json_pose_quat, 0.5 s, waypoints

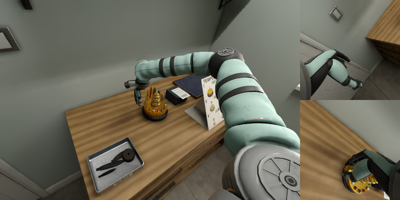R 552 -315 150, -32 10 -94, 90 -28 -34, 16, tips 14 25 104, 20 52 105, 4 55 105. L 437 326 339, 0 0 -100, -99 17 0, 46, tips 13 1 104, 13 -80 105, 5 -37 62. Base. Head -35 35. Camera 114 -50 592, 61 -47 -63, -57 -82 6
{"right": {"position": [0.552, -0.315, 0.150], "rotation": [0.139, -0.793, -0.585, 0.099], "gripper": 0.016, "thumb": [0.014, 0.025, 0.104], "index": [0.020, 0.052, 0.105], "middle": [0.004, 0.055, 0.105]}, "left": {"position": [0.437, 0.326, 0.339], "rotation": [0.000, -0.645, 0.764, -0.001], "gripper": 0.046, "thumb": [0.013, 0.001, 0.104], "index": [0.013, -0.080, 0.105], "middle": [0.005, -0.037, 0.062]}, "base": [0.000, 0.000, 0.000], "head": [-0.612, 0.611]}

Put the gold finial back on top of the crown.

{"right": {"position": [0.555, -0.344, 0.198], "rotation": [0.092, -0.525, -0.833, 0.145], "gripper": 0.001, "thumb": [0.016, 0.045, 0.096], "index": [0.018, 0.041, 0.101], "middle": [0.004, 0.043, 0.100]}, "left": {"position": [0.437, 0.325, 0.339], "gripper": 0.047}}
